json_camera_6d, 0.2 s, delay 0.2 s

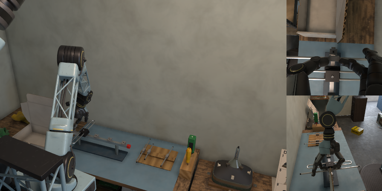R -462 199 1957, -33 76 56, 35 -45 82, 26, tips 0 -26 158, 30 95 176, 0 23 161, -30 95 177. Camera 2048, 2 -88 -47
{"arm": {"position": [-0.462, 0.199, 1.957], "rotation": [-0.876, -0.468, 0.118, 0.350, -0.450, 0.822], "gripper": 0.026, "thumb": [0.000, -0.026, 0.158], "index": [0.030, 0.095, 0.176], "middle": [0.000, 0.023, 0.161], "ring": [-0.030, 0.095, 0.177]}}

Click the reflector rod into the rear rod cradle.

{"arm": {"position": [-0.470, 0.202, 1.961], "rotation": [-0.875, -0.470, 0.115, 0.352, -0.454, 0.819], "gripper": 0.011, "thumb": [0.000, -0.018, 0.154], "index": [0.030, 0.095, 0.176], "middle": [0.000, 0.009, 0.154], "ring": [-0.030, 0.095, 0.177]}}
